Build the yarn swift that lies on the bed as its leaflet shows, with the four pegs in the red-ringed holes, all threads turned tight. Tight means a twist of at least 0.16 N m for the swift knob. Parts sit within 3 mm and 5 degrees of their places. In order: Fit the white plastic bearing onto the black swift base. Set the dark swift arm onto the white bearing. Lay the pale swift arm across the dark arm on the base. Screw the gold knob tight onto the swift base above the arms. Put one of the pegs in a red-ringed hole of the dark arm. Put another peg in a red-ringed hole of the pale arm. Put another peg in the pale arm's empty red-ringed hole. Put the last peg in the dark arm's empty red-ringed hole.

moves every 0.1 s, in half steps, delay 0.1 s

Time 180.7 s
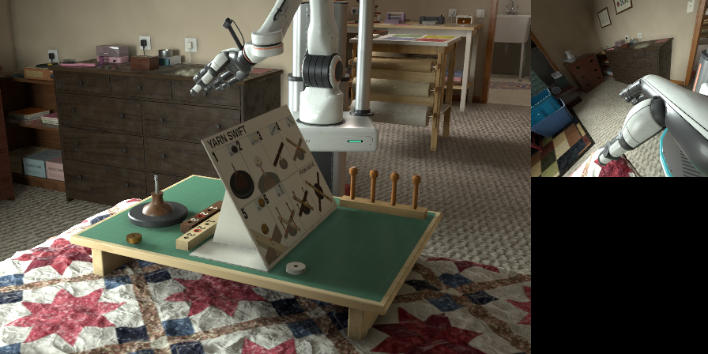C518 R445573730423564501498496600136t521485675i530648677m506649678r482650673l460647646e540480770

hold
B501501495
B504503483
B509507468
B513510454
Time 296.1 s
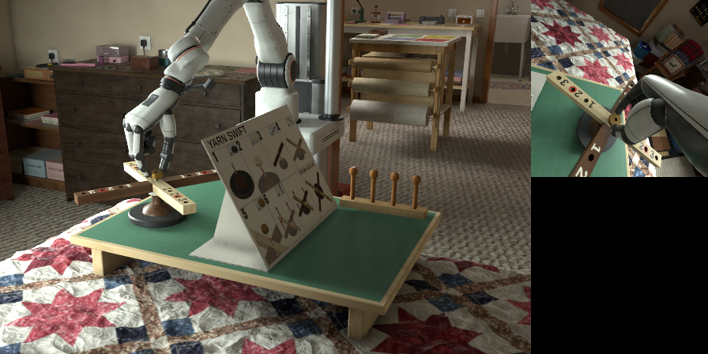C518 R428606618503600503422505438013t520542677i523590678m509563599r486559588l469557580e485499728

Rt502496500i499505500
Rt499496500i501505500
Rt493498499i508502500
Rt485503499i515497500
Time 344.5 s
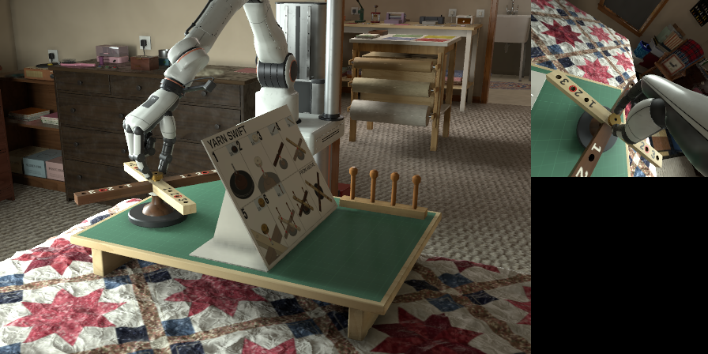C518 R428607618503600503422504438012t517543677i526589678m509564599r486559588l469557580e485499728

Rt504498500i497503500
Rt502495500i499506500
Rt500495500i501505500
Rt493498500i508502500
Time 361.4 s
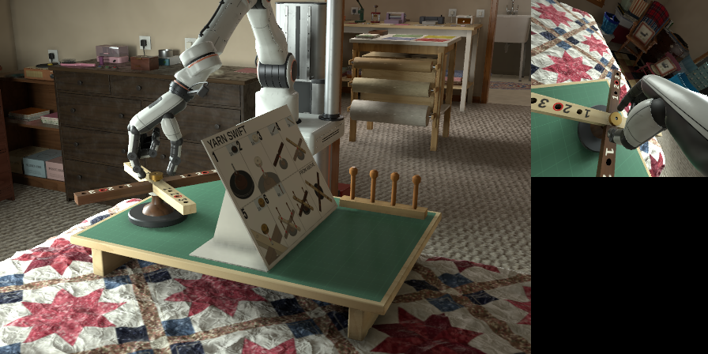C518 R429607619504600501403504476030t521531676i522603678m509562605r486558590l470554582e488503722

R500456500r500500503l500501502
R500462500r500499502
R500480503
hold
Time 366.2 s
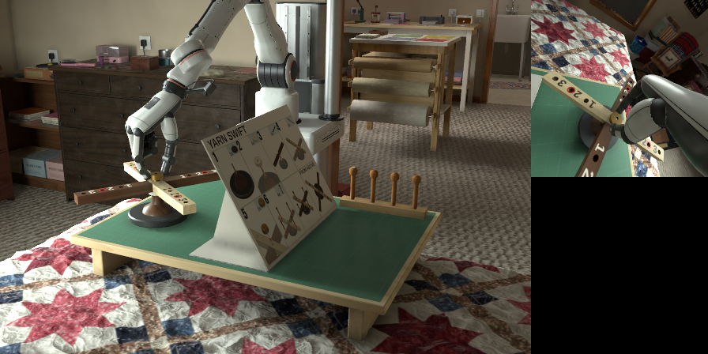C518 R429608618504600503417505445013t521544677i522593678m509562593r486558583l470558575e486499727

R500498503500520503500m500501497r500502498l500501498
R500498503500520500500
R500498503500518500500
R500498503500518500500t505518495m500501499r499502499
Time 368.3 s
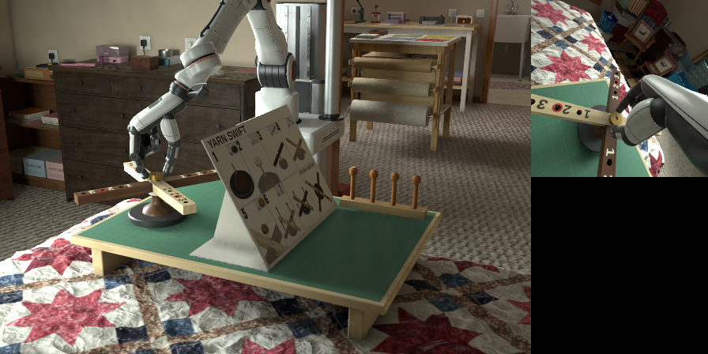C518 R428608619504600501403504478020t518539676i522596678m509564590r485560580l469559573e488504721

Rt502497500m499500509l500499505
Rm499501506r500500505l501500504
Rr500500503l501500502
R500490503m500500503r500500503l501500502
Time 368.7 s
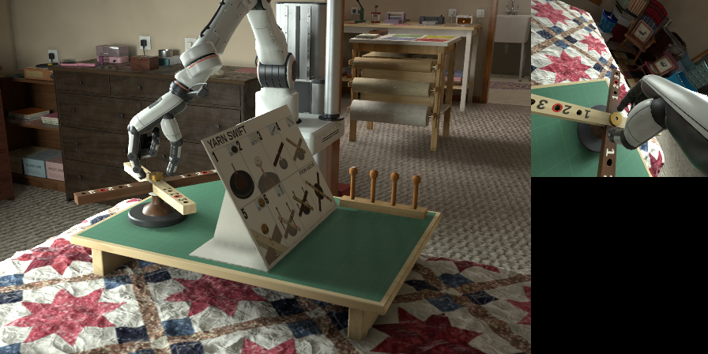C518 R428608619504600501403504478029t521531676i522602678m509562603r485558590l469556580e488504721

R500476503l500500502
R500462503r500499502l500500502
R501456501
R501464501l501499501
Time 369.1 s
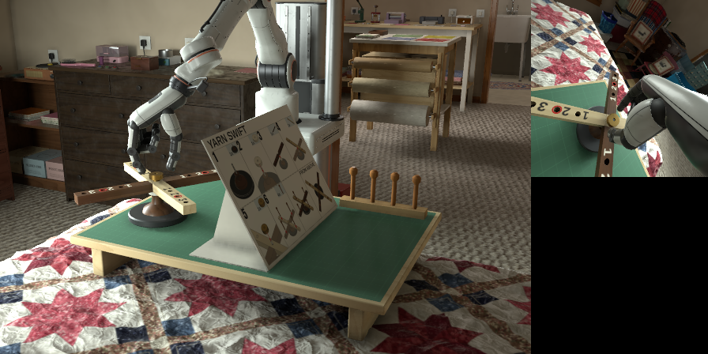C518 R428604619504600501403504478029t521531676i522602678m509561605r486557593l469556583e488502723

R500482503l501499501
hold
hold
hold
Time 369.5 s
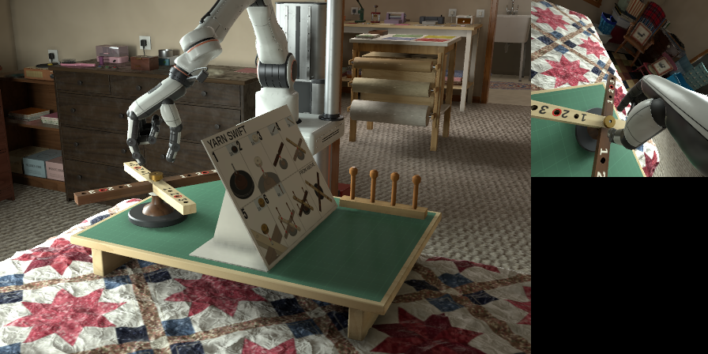C518 R429599619504600501403504478029t521531676i522602678m509561605r486557594l470555584e489501724

R500498503500494500500t501502500i500498500
R500500503500488500500t501506499i500494499m500500498r500501498l500501498
R499500501500484500500t501502500i500498500m500501500r500501500l501500500
R501500501500480497500t500499500i499500500l500500501
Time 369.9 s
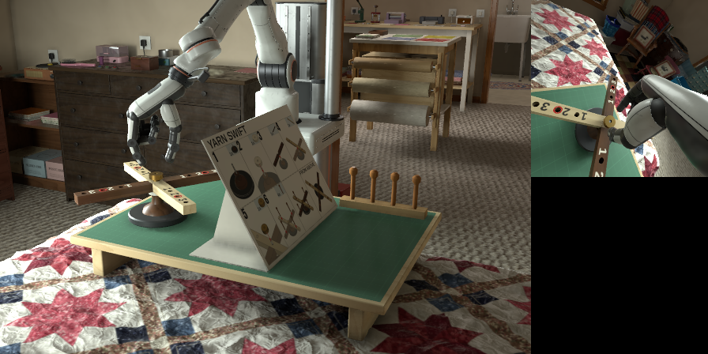C518 R428600619504600502404504472024t522535676i522599678m509561604r486557593l469556583e488501724

R501498501499476499500r500500501
R500498503499474499500i500501500m500500501
R500502503500474500500
R499500501500474500500l501500500
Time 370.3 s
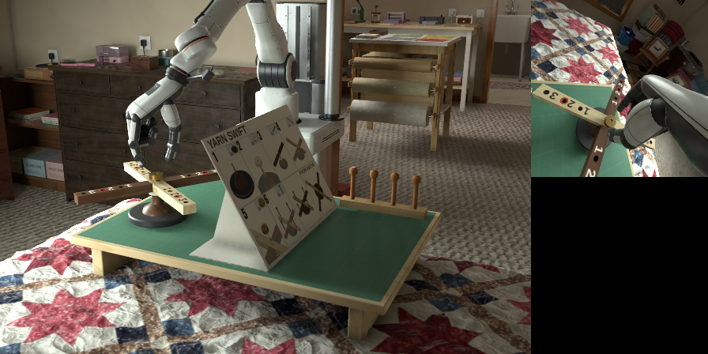C518 R429600619504600503411505455028t521532676i521601678m509562605r486557594l469555585e488499727

R500500503499476499500
R500498503499482499500
R500500503499488499500
R500498503499492499500
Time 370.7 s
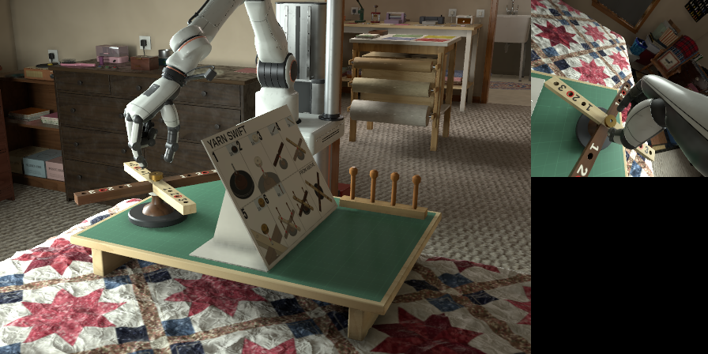C518 R429600619504600504420505441028t521532676i522601678m509562605r486557594l470555585e487497729

R500498503
R500498503500498500500
hold
hold
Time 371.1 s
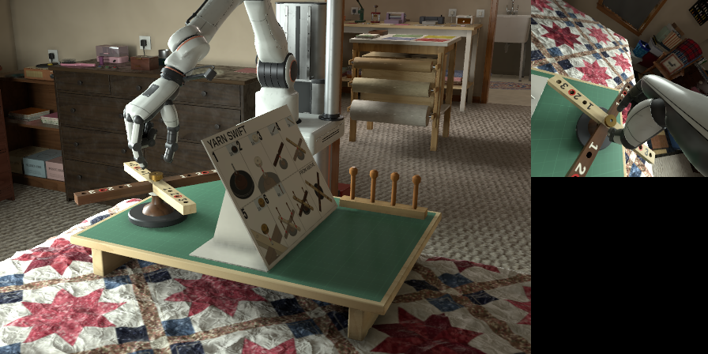C518 R428601619504600504422506438028t521532676i522601678m509562605r486557594l470555585e486497730

R501508501
R501518501
R501524501
R501524501
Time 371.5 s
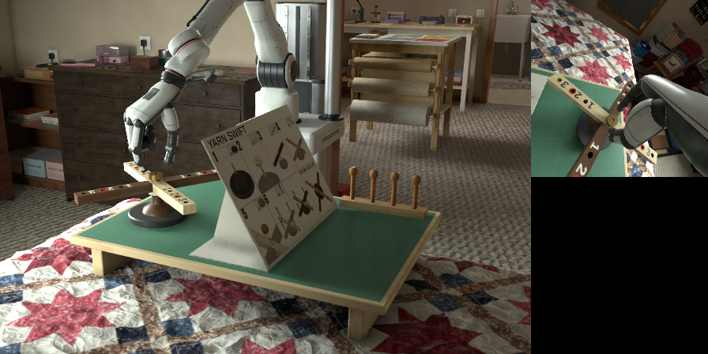C518 R429603619504600504421506438028t521532676i522601678m509562605r486557594l470555585e486498729

R501522501
R501518501
R500510503
R500502503
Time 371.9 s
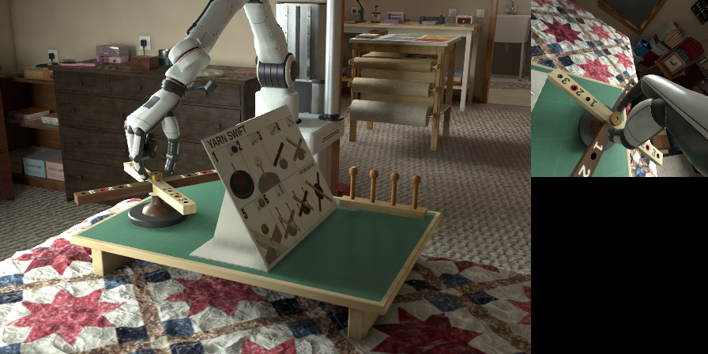C518 R429608619504600504422506438028t521532676i522601678m509562605r486557594l470555585e486499728

hold
hold
R499498501t500505500i500495500
Rt500510500i500489500
R499498501t500511500i500488500
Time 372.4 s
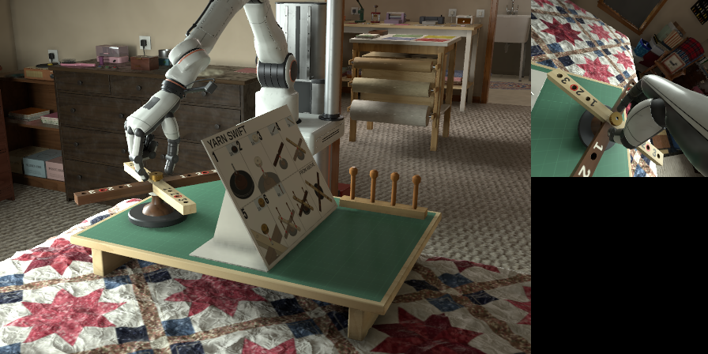C518 R429608618504600504421505438024t521535676i522599678m509562605r486557594l470555585e485499728

Rt500502501i500497500
Rt500500499i500497498m500500499r500500499l500500499
Rt501507497i501490496m500500496r500500496l500500496
Rt501515496i502483495l501500496
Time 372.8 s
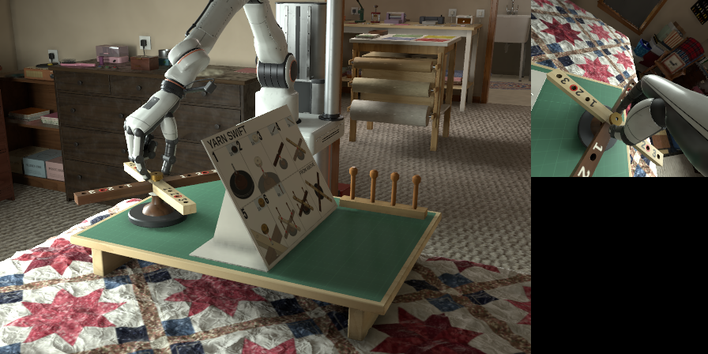C518 R428608618504600504421506438016t521540676i522594678m509562605r486557593l470555584e485499727

Rm500500495r500500496l501501496
Rt501514497i502483496m500500495r500500496l501501496
Rt501514496r500501496
Ri502482495m500500496r500501496l501501497
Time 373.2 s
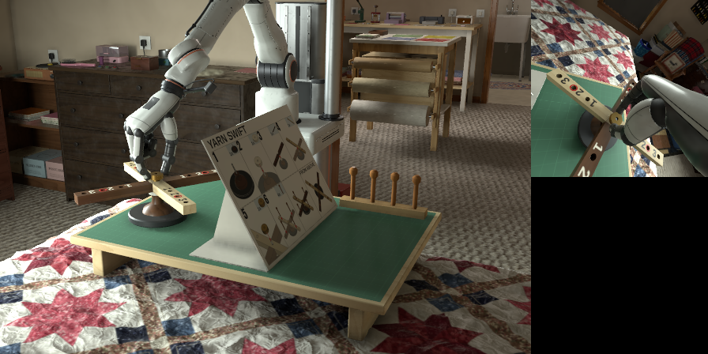C518 R428608618504600504421506438013t521543676i522592678m509562599r486557588l470556579e485499727

Rm500500496r500501496l500501497
R500498503500504500500
R500498503500512500500m500500496r500501496l500501497
R501498504500518500500m500500496l500501497
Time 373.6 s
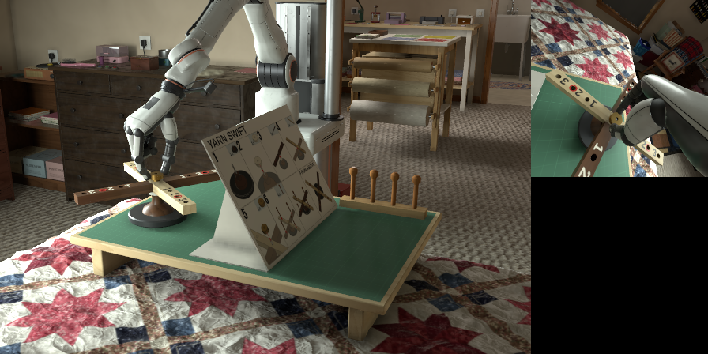C518 R428608618504600504420506440013t521543676i521592678m509562594r486558583l470558575e485499727

R501498504499520501500
R500496503500520500500i503482495m500501497r499502498l500501498
R500496503500520500500
R500498503500520500500
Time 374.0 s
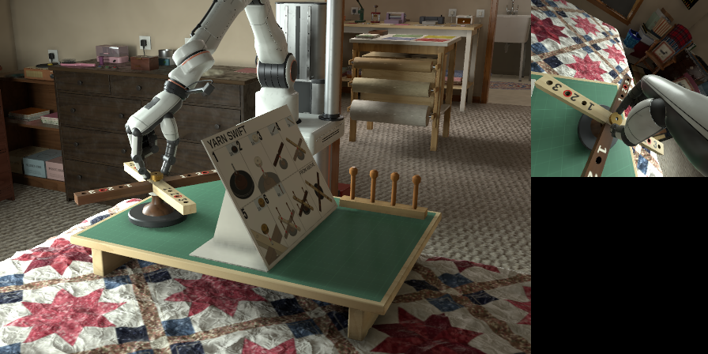C518 R428608618505600503412506453013t520543675i522591678m509563590r486560580l469559572e486500726

R501498504500520500500
R501498504500520500500
R500498503501518501500t505513497m500501500r500501499
R500498503501518501500
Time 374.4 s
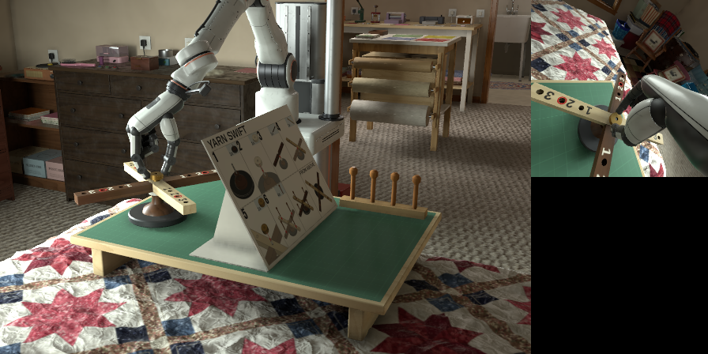C518 R428608618505600501406505466012t519544675i522591678m509563589r486560580l469559572e487502724

R503498503500520500500
R503498503500516500500
hold
hold
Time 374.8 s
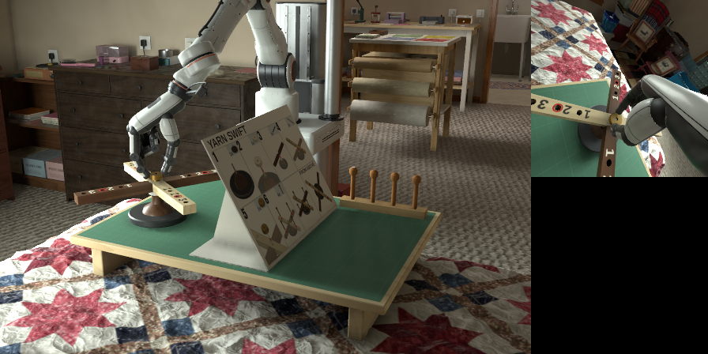C518 R428608618505600501403505477012t519544675i522590678m509564589r486561579l469559572e487503722

R500498503500500500500
Rt507512497i502484495
hold
hold
R500498503500500500500
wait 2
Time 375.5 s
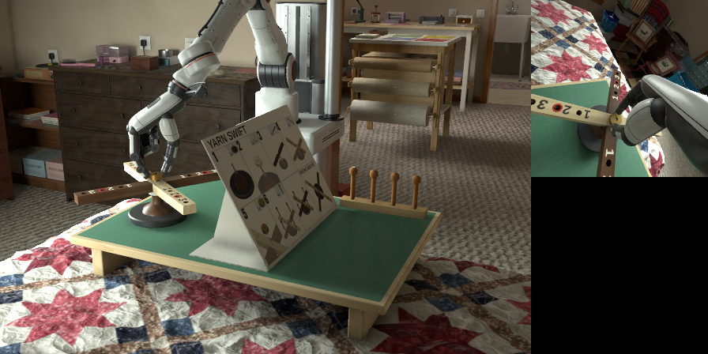C518 R428608618505600501403505477012t520544675i523590677m509564589r486561579l469559572e487504721

hold
Ri501486496
R501498501t503506499i500493498
R503498503500502500500t500499500i501500500
Ri500501500r501500500l499500500
Rt500498500i500501500
Rt500498500i500501500
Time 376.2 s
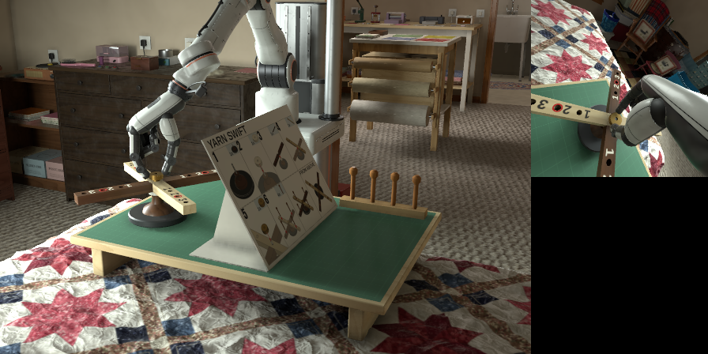C518 R428608618505600501403506477014t520543675i523593678m510564589r486561579l468559572e487504721

Rt500496500i500502500
Rt501491501i500508500m500498506r499497504l502497503
Ri499510500m500497510r499497509l503496505
Rt501493501i499506500m500497511r499498506l501498506
Rm499500509r500499504l501499505
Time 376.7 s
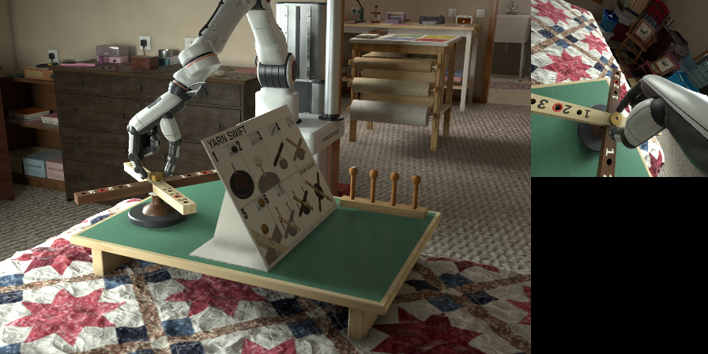C518 R428608619505600502403506477025t520535676i522600678m510562595r486558583l469556574e487504721

Rt501498500m499501506r500500503l500501506
Rm500500503
R500490503m500500502r500500503l500501504
R500476503m500500502r500500503l500500502
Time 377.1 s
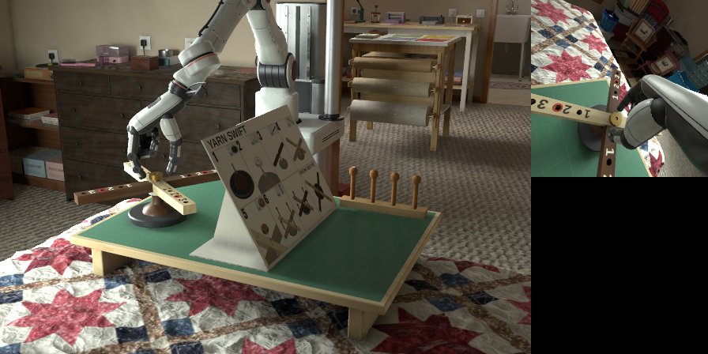C518 R428608619505600502403506477029t521532676i522602678m509561604r486558589l469556582e487504721

R500462503r500500503
R501454501r500500503l501499501
R500464500l501499501
hold
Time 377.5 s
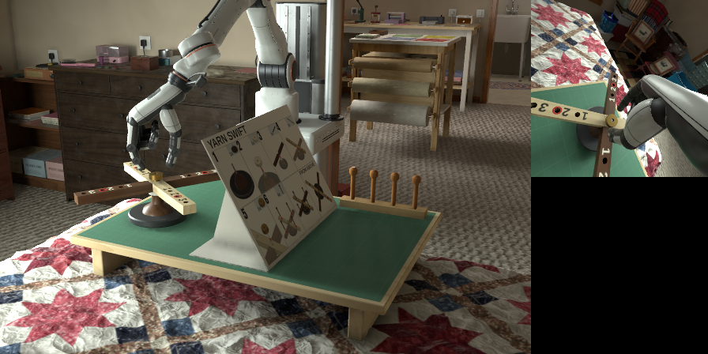C518 R429601619505600501403505478029t521532676i522602678m509561605r486558592l469556584e488502723

R500498503
hold
hold
R500498503500498500500t500502500i500498500
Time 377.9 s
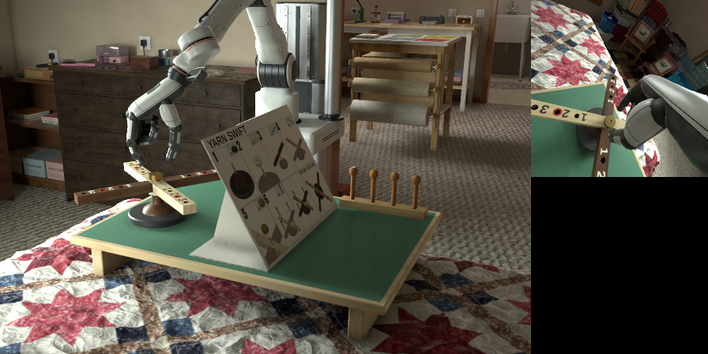C518 R429599618505600501403506477029t521532676i522602678m509561605r486557593l470555585e488502724

R499500501500492500500t501508499i501493499m500501497r500500498l500500498
R499500501500486500500t500502500i500497500m500501500r500499500l501500500
R500498503500482500500t500508499i500492499m500500497r500500498l500501498
R500498503500478500500t499496501i499503501m500500502r500500502l500500501
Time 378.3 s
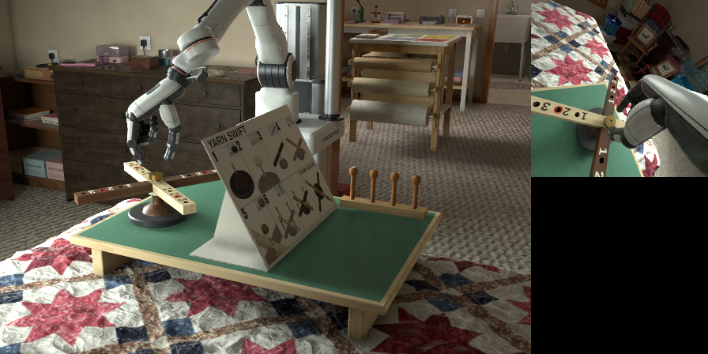C518 R428600618505600502404506472022t522537676i522598677m509562603r486557592l470555583e488501724

R500498503500474500500l500500501
R500500503500472500500t500494501
R500500503497472500500
R500498503497476500500
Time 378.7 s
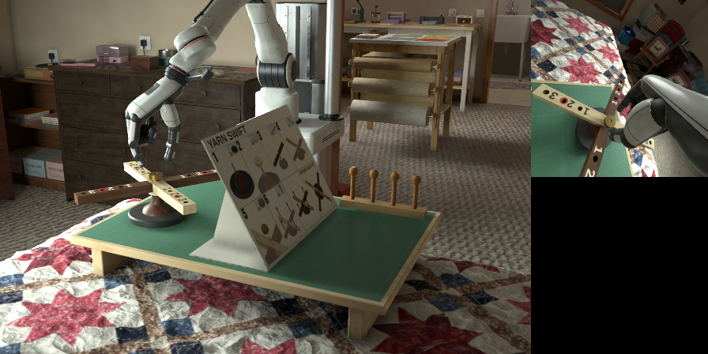C518 R428600619504600504411506454026t521533677i522600678m509562605r486557594l470555585e487499727

R500498503500480500500
R500500503500486500500
R500500503499490499500
R500498503499494499500
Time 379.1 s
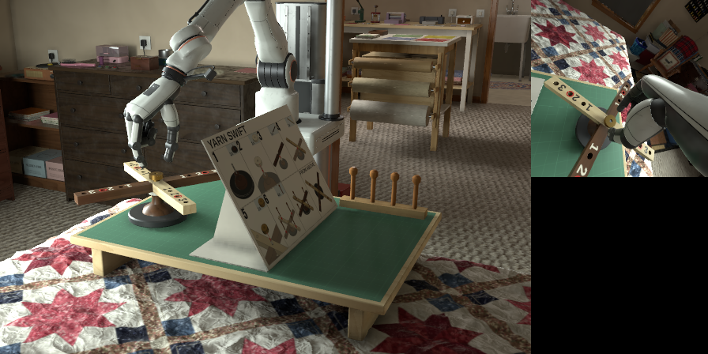C518 R428600619503600504419505441028t521532677i522601678m509562605r486557594l470556585e487497729

hold
hold
hold
R500500503
R500508503
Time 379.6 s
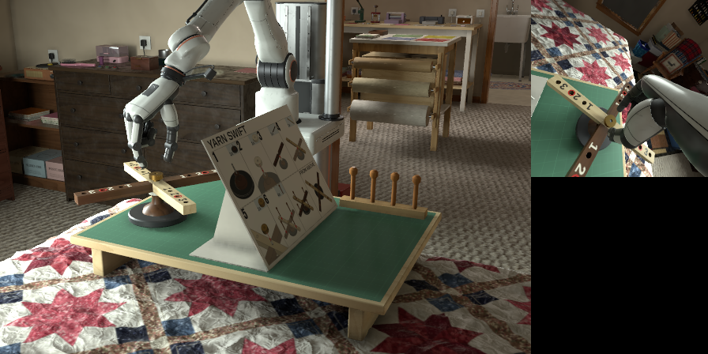C518 R428600619504600504421505439028t521532677i522601678m509562605r486557594l470556585e486497730

R501520501
R501526501
R501524501
R500522503
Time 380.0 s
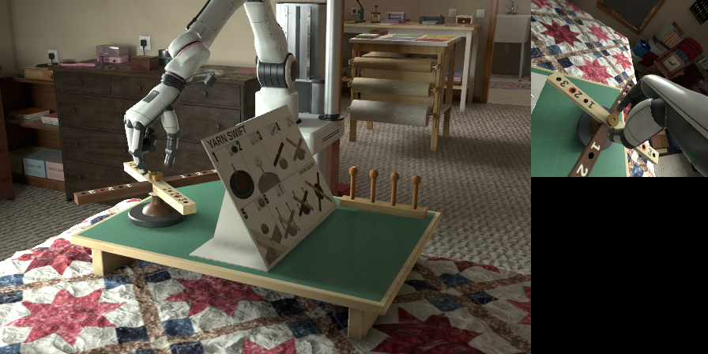C518 R428605619504600504421506439028t521532677i522601678m509562605r486557594l470556585e486498729

R500518503
R500510503
hold
R501498501
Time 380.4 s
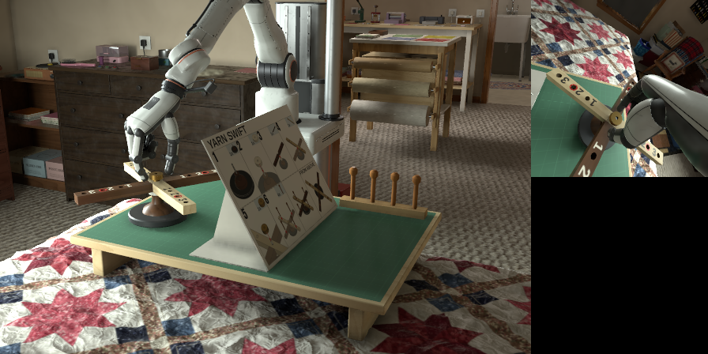C518 R429608619504600504421506439028t521532677i522601678m509562605r486557594l470556585e485499728

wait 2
R500498503
Rt500507500i500493500
Rt500513500i500487500
Rt500505499i500496499r500500499
Rt501508498i501492497m500500497r500500497l500500498
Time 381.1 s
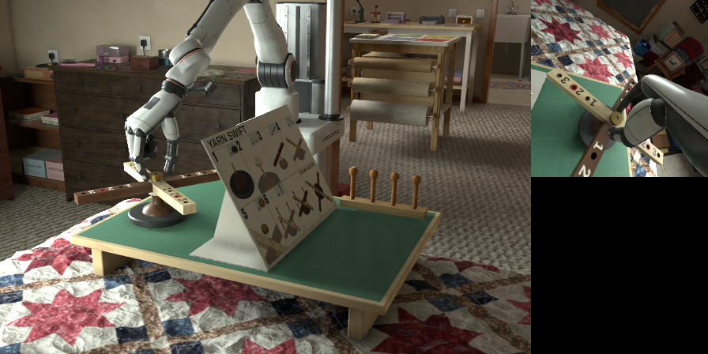C518 R429608619504600504421505439019t521538677i522596679m509562605r486557594l470556585e486499728

Rt501511496i502486495m500499495r500500496l501500496
Rt501516496i502482495m500500495r500500496l501501496
Rm500500495r500500496l501501496
Ri502483496m500500495r500500496l501501496
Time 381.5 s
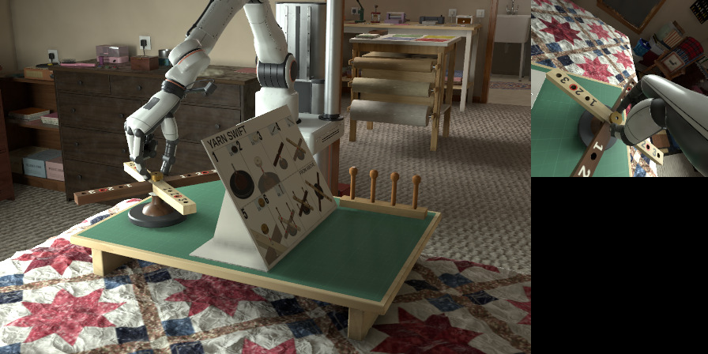C518 R428609619504600504421506439013t522544675i522594677m509561601r486557590l470556581e485499728

Rr500500496
Rm500500496r500501496l500501497
Ri503482495m500500496r499501496l500501497
hold
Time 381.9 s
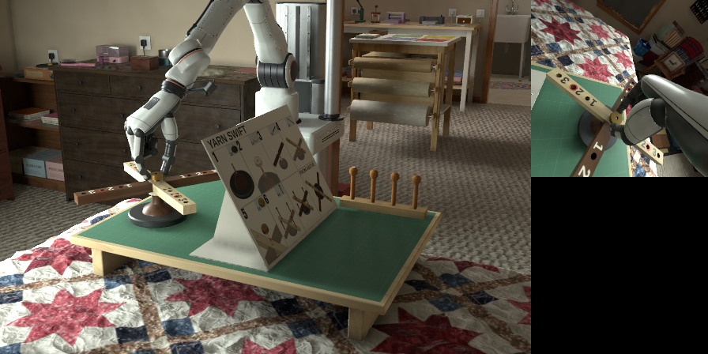C518 R428608619504600504421505439012t522544675i521594678m509562596r486557585l470557577e485499728

R500498503500504500500m500500496r499501496l500501497
R500498503500512500500
R501498501500516500500i502483495m500501497r500502498l500501498
R501498501500518500500
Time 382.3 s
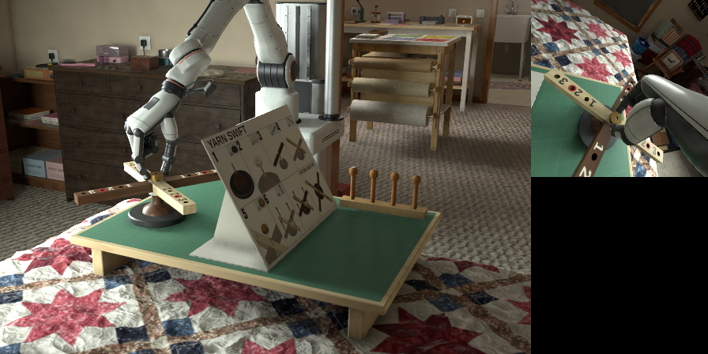C518 R428608619504600504419506442012t521544676i522593678m509562591r486558581l469558574e486499727

R500496503500520500500t503513496m500502499r500502499
R500496503500520500500
R500498503500520500500
R501498501501518501500t504515496i502483495r499501499
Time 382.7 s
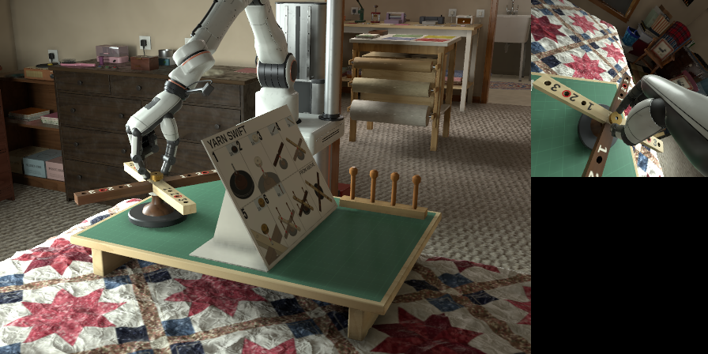C518 R428608619505600503411506455013t520544675i522592677m509564589r486560580l469559573e486501725

R501496501501518501500
R500498503500520500500
R500498503500520500500
R500498503501520501500
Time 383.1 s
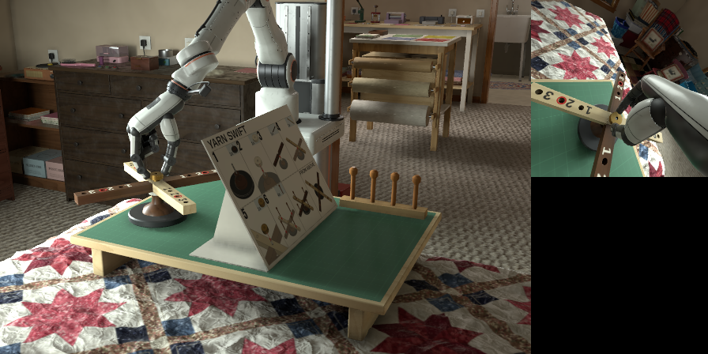C518 R428608619505600502405506468012t519545675i522592677m509564589r485561580l469559573e487502723

R501498504501514501500
Rt507514496i502484496
R501498504500502500500
hold
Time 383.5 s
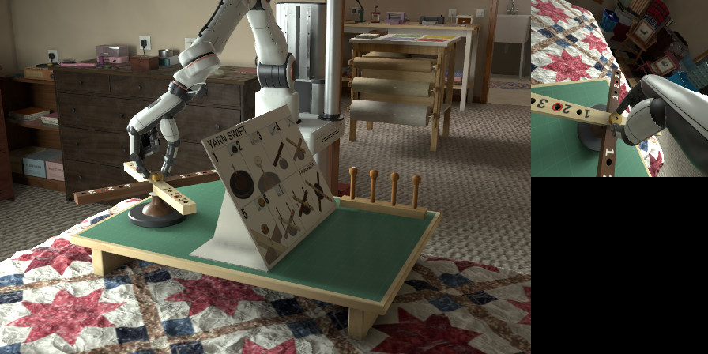C518 R428608619505600502403505477011t519545675i522591677m509564589r485561580l469559573e487504721

hold
Rt503507499i501492498
Rt499500500i500499500
Rt500499500i500501500
Rt500498500i500501500
Rt500498500i500502500
Rt500497500i500502500
Rt501491501i500508500m500499506r500500504l501498503
Rt502490501m500499508r500498505l501496505
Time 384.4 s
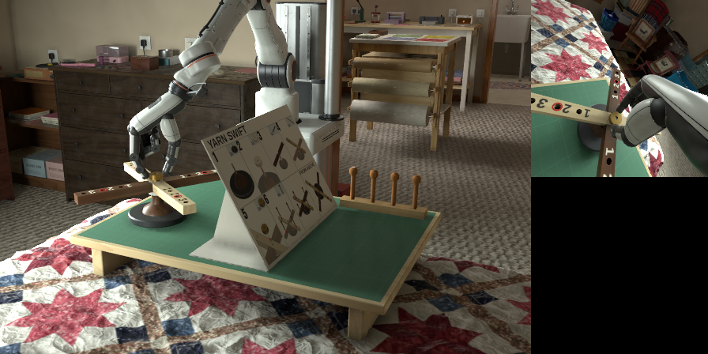C518 R429608619505600502403505478017t519541675i522595678m509564589r485561580l469559573e487504721

Ri499505500m499499508r500497510l501497508
Rm499500508l500499504
R499490501t501498500m500499508r500500505l501500502
R499476501m500500503r500500503l501500502
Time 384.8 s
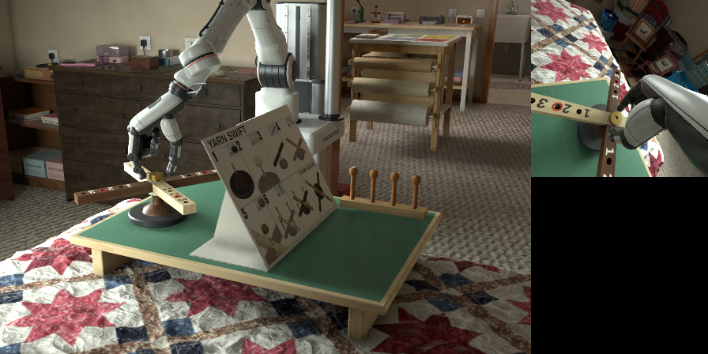C518 R429608619505600502403505478028t521533676i521602678m509562600r485557589l469556580e487504721

R501462501m500500503r500500503l501499503
R501456501m500500502l501500502
R500464503r500499502l501500503
R499480501m500500502
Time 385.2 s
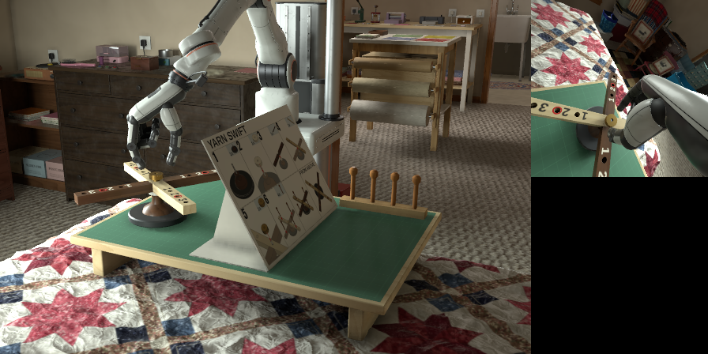C518 R429601619505600502403505478029t521532676i521602678m509562604r486558592l470555582e488502723

Rl500500502
hold
hold
R500498503500496500500t500501500i500498500
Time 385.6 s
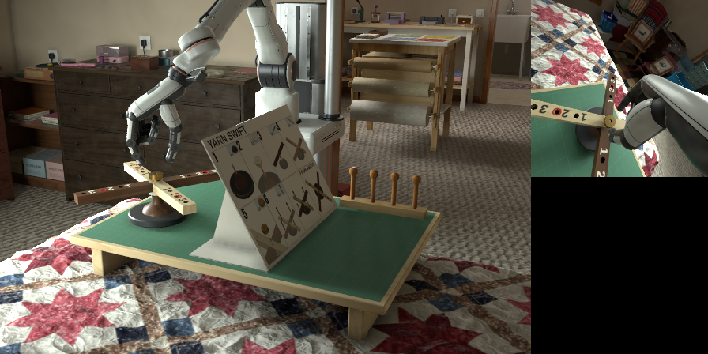C518 R428600619505600502403505478029t521532676i521602678m509562605r486557594l469555585e488502723

R500498503500490500500t501507499i501493499m500500498r500501498l501501498
R500500503500484500500t500502500i500498500m499500500r500501500l501500500
R500500503500480500500t501508499i501492499m500500497r500501498l501501498
R501498501499476499500t499496501i499503501m500500501r500500501l500500501
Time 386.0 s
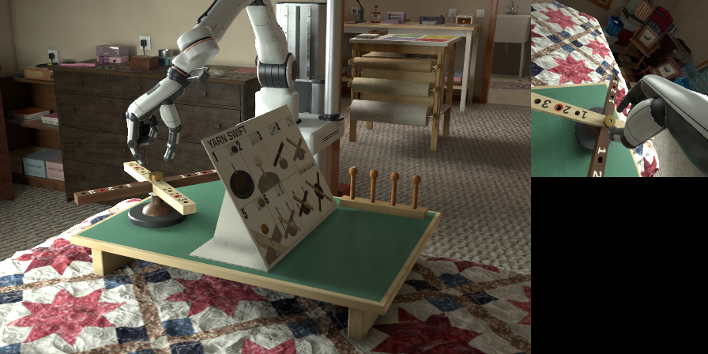C518 R428600619505600503405505469023t522536676i522598678m509561604r486557593l470556584e488501724

R500498503497472500500l500500501
R499498501497472500500t499495501
R499500501500476500500
R500500503500480500500
